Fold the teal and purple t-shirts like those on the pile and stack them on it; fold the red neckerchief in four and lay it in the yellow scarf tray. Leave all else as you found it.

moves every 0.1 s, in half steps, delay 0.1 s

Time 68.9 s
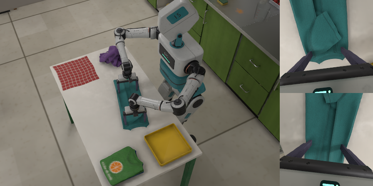C550 R477933621500600500402500482126e462852693 L490933547500600500598500518126e557849518

R515504506500510498500 L486504500500510500500
R510506503500508498500 L490504501500506500500
R506506501 L494504499500504500500
hold
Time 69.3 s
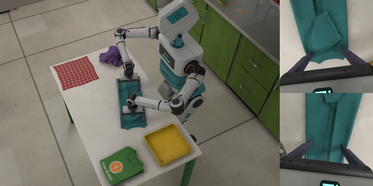C550 R479933622500600500401500490126e462853693 L487934547500600500599500510126e555849519

hold
R504504501 L498504500
R508504503500504500500 L494504501500504500500
R514504504500508500500 L490504501500508500500
R516504504502512498500 L484504502500512500500
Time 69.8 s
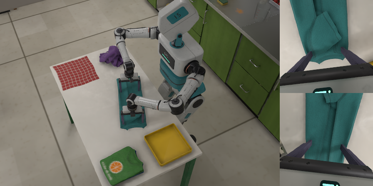C550 R480933622500600500400500491126e462853693 L487934547500600500600500509126e554849519

R520504505502514498500 L477504503500514500500
R523504505500518500500 L473504504500518500500
R525504506500520500500 L471504504500520500500
R526504504500520498500 L471504506500522500500
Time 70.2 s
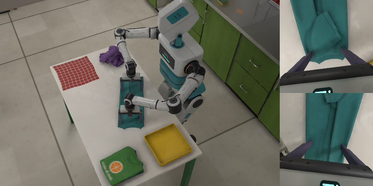C550 R484933623500600500400500502126e462853693 L482934548500600500600500498126e551850522

R526504502500522498500 L471504508500522500500
R528504502500522500500 L470504510500520500500
R528504502502520500500 L470504510500520502500
R526504502502520498500 L470504512500522502500
